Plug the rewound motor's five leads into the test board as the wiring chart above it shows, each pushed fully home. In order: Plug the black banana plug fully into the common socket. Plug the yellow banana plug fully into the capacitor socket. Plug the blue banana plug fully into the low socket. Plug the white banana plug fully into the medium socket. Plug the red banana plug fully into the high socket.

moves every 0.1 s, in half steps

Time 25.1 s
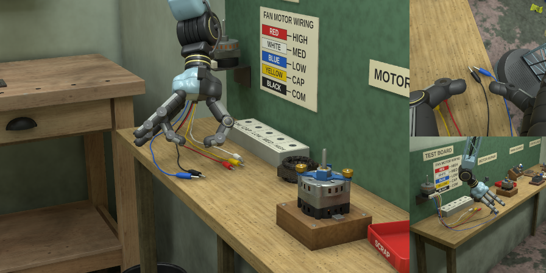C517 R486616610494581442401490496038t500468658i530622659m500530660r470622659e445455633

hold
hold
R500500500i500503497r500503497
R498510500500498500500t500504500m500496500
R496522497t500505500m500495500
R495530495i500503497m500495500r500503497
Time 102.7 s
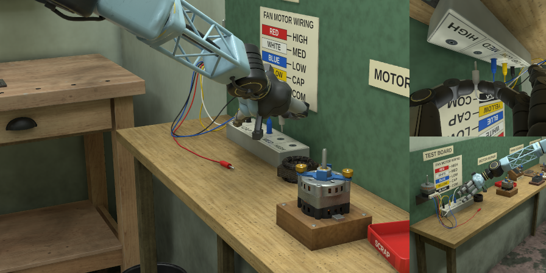C517 R535607634533554578409498540004t500482657i530600674m500510661r470594676e445515503

R496514499503502506500e494518501
R498518500
R500518500
R500514502
R498512502
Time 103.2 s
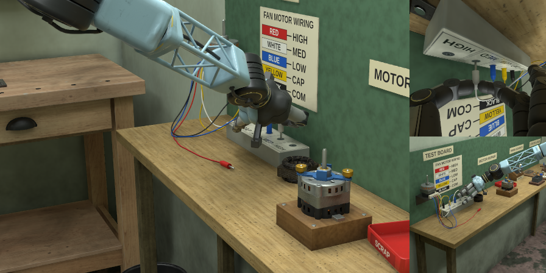C517 R535611634533553578409495541004t500482657i530600675m500510661r470594676e444520504

R498510500
R500512500
R500508500
hold
Rt500507496m500489494
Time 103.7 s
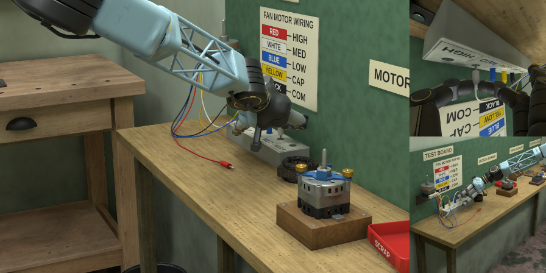C517 R535613634533553578409495541004t500482657i530600675m500510661r470594676e443522505

Rm500491495r500499500
Rt500506496
Re502494500
Rr500501500e506488503
hold
R500502500e506490503
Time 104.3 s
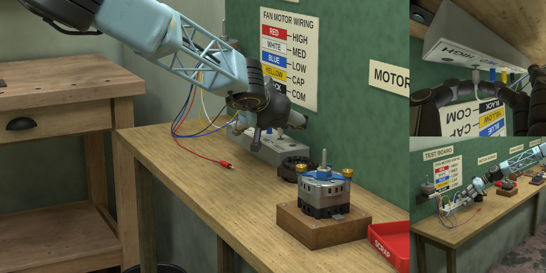C517 R535613634533553578409495541004t500482657i530600675m500510661r470594676e444520505

R500508500e505496505
R500516500e501506506
R500522500e499514508
R500522498t500508495m500488493e499514508
R500516500t500509495m500486491
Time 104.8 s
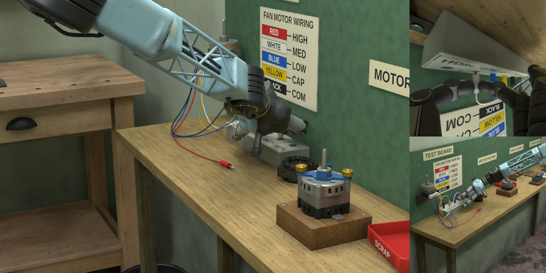C517 R535616634533553578409495541004t500482656i530600675m500510662r470595676e444521506

Rm500484490
Rt500510494m500481488
Rt500512493m500480486
Rt500509495m500484490
Rt500503499m500494497
R500504502t500499500m500501500
hold
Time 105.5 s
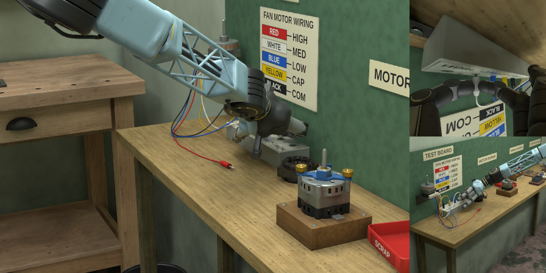C517 R535617634533553578409496541005t500482656i530600675m500510662r470595676e444522507

R501500504t500498500
R503492506498498498500m500502500
R505486507499498496500t500496500m500504500
R507482509499496494500t500494500i500508495m500509499r500510495
R507482509497496494500t500496501i500514491m500510499r500519490e502496500
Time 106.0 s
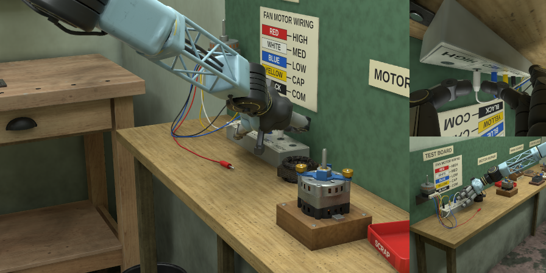C517 R536614636533553578408499539016t500478656i530604672m500517661r470600674e445521508

R503488506t500499501i500518487m500506499r500523486e502498500
Rt500501501i500514490m500501499r500518487
Rt500502501i500511491r500510491
Rm500498500r500509493
Ri500504496r500509492
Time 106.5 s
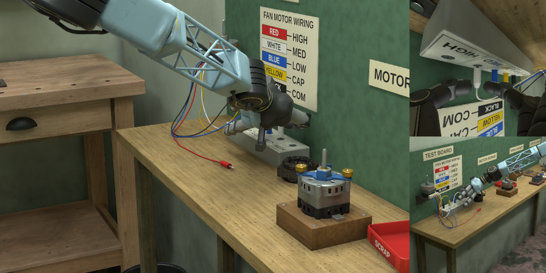C517 R536613636533554578408500539018t500478658i530623659m500520660r470621660e446520508

R500498500r500505496
Rr500502498e505498497
R500498500e507500493
Rr500501499e507502491
Re507502493
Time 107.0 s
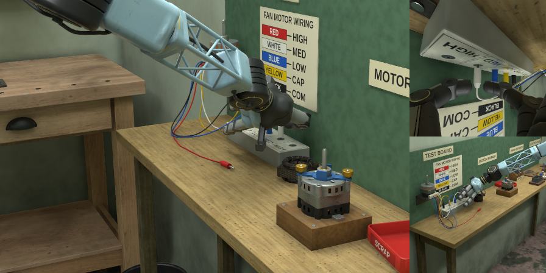C517 R536613636533554578408500539017t500478658i530624657m500519660r470622659e447521506

R500498500e507502493
Re507502493
R500502500e505502495
Re502504498
hold
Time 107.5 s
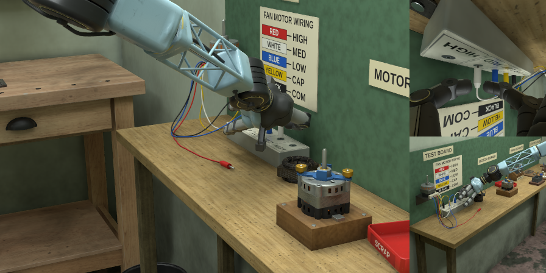C517 R536613636533554578408500539017t500478658i530624657m500519660r470623658e448521505

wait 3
Rt500501500m500498500r500501499
Rt500505500m500495500
Rm500495500
Rt500505500m500495500r500502498
R500502498t500504500m500495500
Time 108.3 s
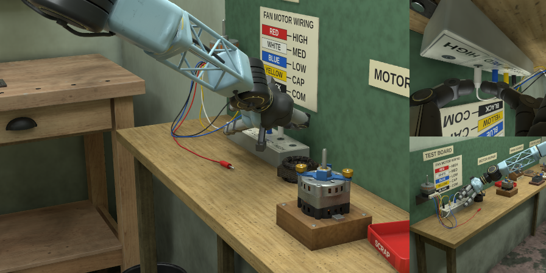C517 R536613636533554578408500539008t500483658i530624657m500514660r470622659e448521505

R498506498t500501500m500495500
R498512498t500502497i500498502m500494496r500501499e491524495
R500518500t500506495i500496504m500488492r500498502e488532496
R500522500t500511493i500493506m500482488r500494504e490532501
R500522500i500492506r500492506e490528501
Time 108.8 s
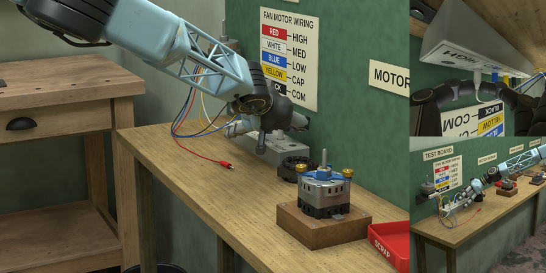C517 R536615636533554578408500539004t500484656i530621660m500511658r470619662e447526505

R498524498t500511494i500492506m500482490r500492506e490530501
R498530498i500492506r500496503e490534503
R498530498i500492505e492528503
Ri500492505r500500499e490528501
Ri500492505e490528501
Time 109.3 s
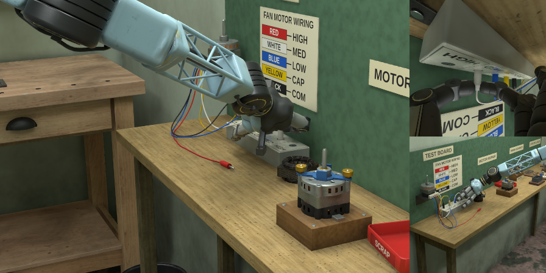C517 R537616636533554577408501539004t500485655i530608669m500512658r470608670e446527505

Ri500492505
Ri500492505r500503498
R498528498i500492504
R498520498
R498510498
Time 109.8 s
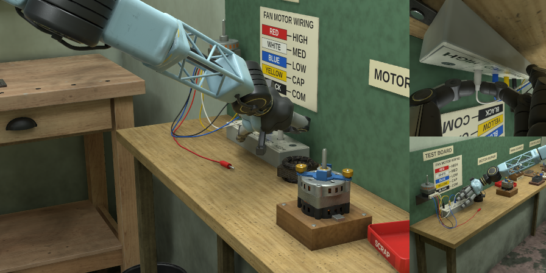C517 R537616636533554577408501539004t500485656i530597676m500512658r470604673e447526505

R498504498
R498500498
R498500498502500498500
hold
hold
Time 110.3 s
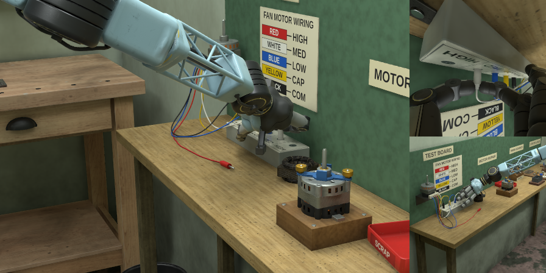C517 R536615636533554578408501539003t500484656i530596676m500511659r470605672e446527504

R501500496t500509495i500502499m500484491r500505496
Rt500499500i500513493m500498497
R499500496t500488502i500524485m500513501r500513490
R499500494t500484501i500521486m500518501r500521483
R496498485t500484501i500516489m500519502
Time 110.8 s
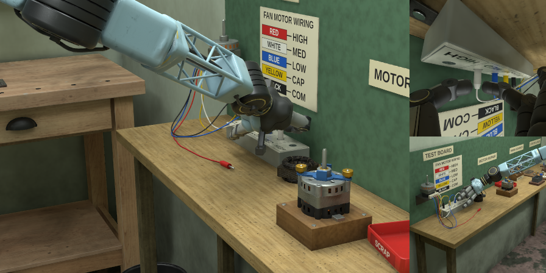C517 R536615635533553578408501539021t500476658i530616664m500521659r470611668e445527503

R491496479t500491500i500509493m500510501
R484492470t500497500m500503500r500509492
R483488465500498500500r500508493
R488486472492494503500r500505496e504458484
R492486483483490504500r500504496e531420508
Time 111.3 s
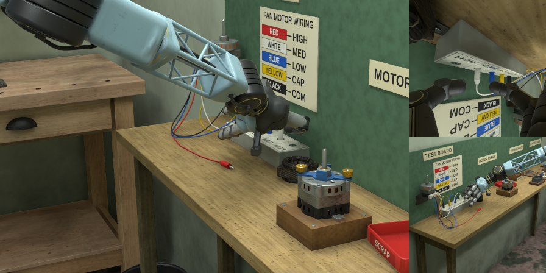C517 R533613627532555577407501537039t500468658i530625657m500530660r470624658e443523497

R491484493477486505500r500501499e541404524
R487484492471482506500e542400534
R483484492467480506500
R480486495465480505500
R476488501465482505500
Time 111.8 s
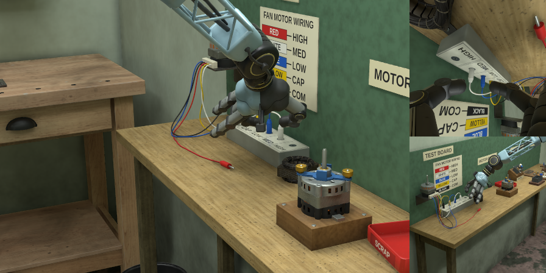C517 R529609625518575564402505522039t500468658i530625657m500530660r470625656e454495506

R473488502465482505500
R471492504465482505500
R469494506465482505500
R467498507465482503500
R464498509465482503500
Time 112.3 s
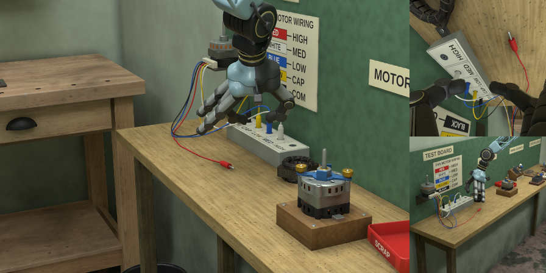C517 R521608625507591540400506504039t500468658i530625657m500530660r470625656e461471528

R464500511465482503500e515436607
R466502511465482501500e511442611
R464504511464482501500
R464506511464482501500
R464508513466482499500
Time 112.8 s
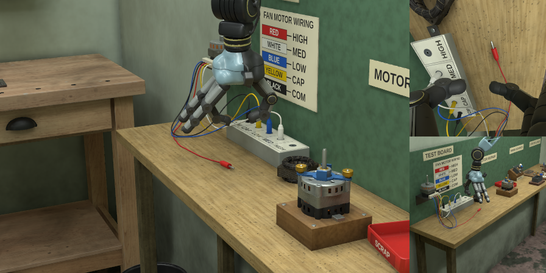C517 R511608626502599510401504485039t500468658i530625657m500530660r470625656e463456555

R466510513466482499500
R466512511464484497500
R468514512464484497500
R470516510464482497500
R473516508464482495500
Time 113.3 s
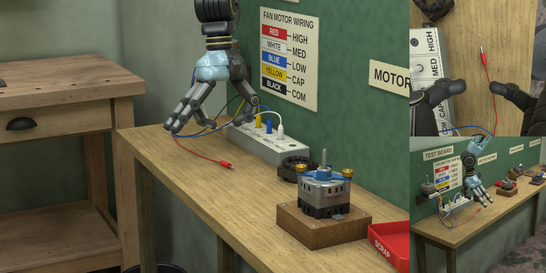C517 R503611628506598480405499469039t500468658i530625657m500530660r470625656e461453582

R477518507464482495500
R479518505464482495500
R484520502467484493500
R488520498467484491500e485538581
R492518497473486494500e487536565
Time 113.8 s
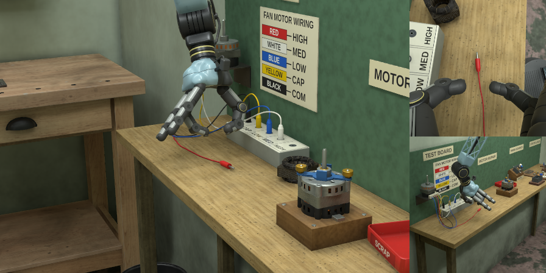C517 R499615628517587453411493456039t500468658i530625657m500530660r470625656e457459606

R496514497480490495500e489528549
R500508498488494496500
hold
hold
hold
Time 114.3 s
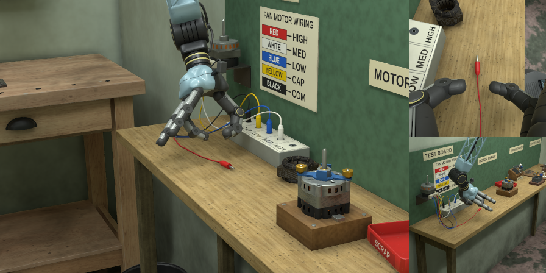C517 R499617628521581446413491452039t500468658i530625657m500530660r470625656e456463612

R501510492t500504500m500497500
R504520486t500505500m500495500
R507528479m500495500
R509532477t500503500m500495500
R507534477t500503500m500495500
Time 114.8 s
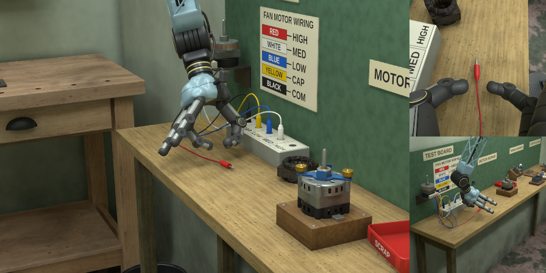C517 R500623624521581446413491452029t500472658i530625657m500525660r470625656e457467612

R507532479m500495500
R506526483t500503500m500495500
R504522484t500504500m500495500
R503520490t500504500m500495500
R503518494t500504500m500495500
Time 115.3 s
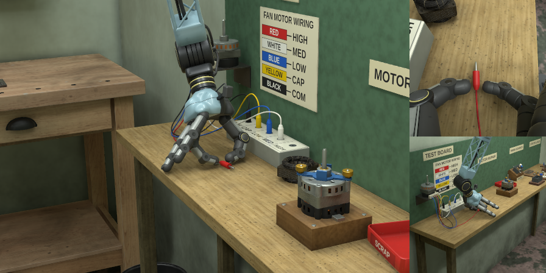C517 R502630619521581446413491452017t500477657i530625657m500517660r470625656e458473611

R499514496t500503500m500495500e505516495
Rt500502501m500495500
Rt500502502m500495500r500499501
Rt500503502m500501500
Rt500503502m500502500
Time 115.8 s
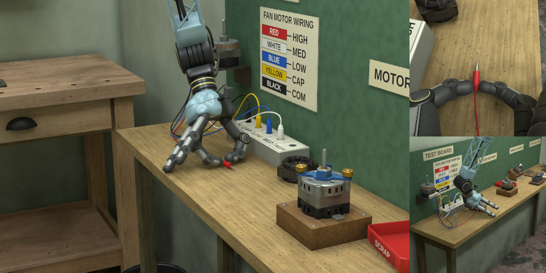C517 R502630619522581446413492452008t500481656i530625657m500512660r470626656e459473610

R496508497t500500501m500496498
R496504497t500501500i500498502m500493497r500497503
R495502495i500497503r500496504
R496498497i500496503m500495498r500495504
R498492498m500496499
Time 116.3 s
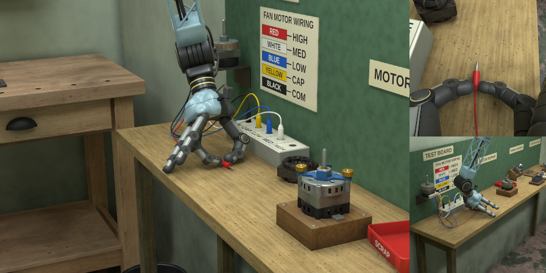C517 R502630619521581446413491452006t500481657i530621660m500510659r470623659e459473610

R500486500t500503499i500498502m500496499r500497503
R500482500t500504499i500496503m500496499r500494504
R500478500i500494505m500495498r500493505
R500474500t500505498i500494505m500493497r500493506
R500474500t500506497i500492505m500492496r500492505
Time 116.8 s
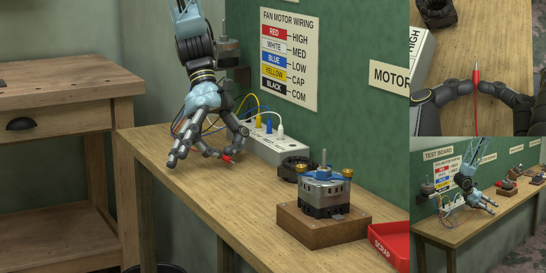C517 R502625619521581446413491452005t500481658i530616665m500510660r470615665e458468609

R500476500i500495504m500491496r500492505
R500486500t500507497i500495503m500490495r500497502
Ri500494504r500503498
Ri500496503r500505497
Rt500507496i500495503r500503498
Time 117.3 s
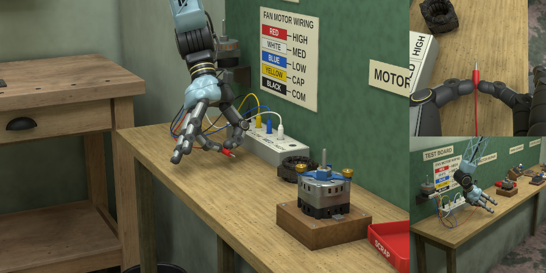C517 R502622619521581446413491452004t500482658i530607671m500510661r470607671e458465609

R500498500500502500500i500498501
R508492499506504497500i500500499
R516486498515506494500i500499501r500499500
R523478495526508489500i500496502
R527476494532510488500i500496502m500488494r500497502e506450442
